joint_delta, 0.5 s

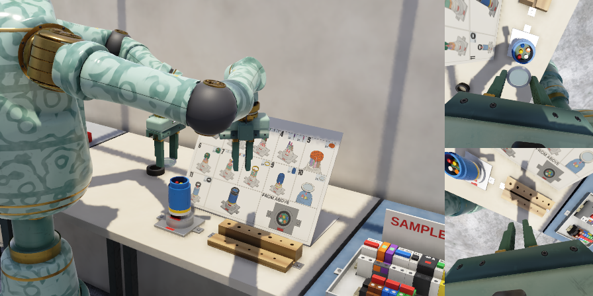R joints 75 60 -81 110 -133 106 -49, 417 -299 236, 0 0 -100, 90 -43 -1, 17. L joints 77 1 -96 94 107 -103 -116, 341 -66 184, 0 1 -100, -89 -46 0, 49. Torso joints 479. Base. Camera -263 -1272 748, 50 78 -37, 84 -53 2

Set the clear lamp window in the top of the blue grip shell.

R500501500500501499500500 L471431506383474515443492 B500500500
